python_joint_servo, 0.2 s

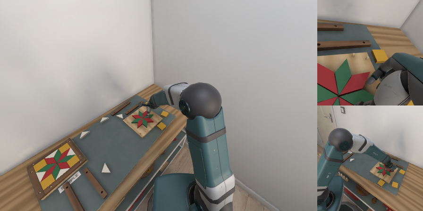R joints -28 26 108 14 29, 547 289 63, -16 25 -96, 99 8 -15, 26, tips 15 18 124, 15 76 125, 7 43 74. Torso joints 546. Base. Camera 21 177 680, 71 4 -71, 6 -100 0
arm.servo_j([-0.484, 0.458, 1.890, 0.245, 0.509])
arm.gripper.move(0.026)
arm.move_thumb(0.015, 0.018, 0.124)
arm.move_index(0.015, 0.076, 0.125)
arm.move_middle(0.007, 0.043, 0.074)
torso.move(0.546)
base.move(0.000, 0.000, 0.000)

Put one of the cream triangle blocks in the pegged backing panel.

arm.servo_j([-0.547, 0.501, 1.766, 0.318, 0.429])
arm.move_middle(0.007, 0.043, 0.073)
